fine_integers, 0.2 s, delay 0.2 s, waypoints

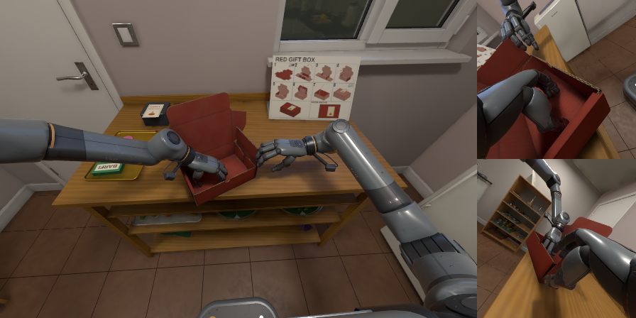R 525 -136 937, 1 61 -79, 3 79 61, 52, tips 17 13 124, 27 81 125, 6 81 125, -16 80 121. L 517 67 868, 0 0 -100, -11 99 0, 60, tips 17 -7 123, 27 -84 124, 6 -84 124, -16 -86 121. Base. Head -4 47. Camera 126 -7 1405, 68 -5 -73, -7 -100 0
52544,-13550,93742,446,29709,10056,5197,1696,1258,12364,2665,8088,12464,560,8122,12498,-1557,8019,12092,51714,6732,86823,-1774,31322,-62,5985,1696,-749,12305,2692,-8361,12424,560,-8408,12390,-1607,-8581,12111,0,0,0,-712,8211

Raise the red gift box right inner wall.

53363,-9097,93242,-52,30145,9189,5258,1708,1268,12367,2625,8110,12464,560,8250,12456,-1534,8251,12128,51443,6930,85262,-1606,31431,-172,4899,1696,-949,12404,2689,-8424,12513,560,-8485,12502,-1578,-8553,12108,7,0,-13,-715,8213
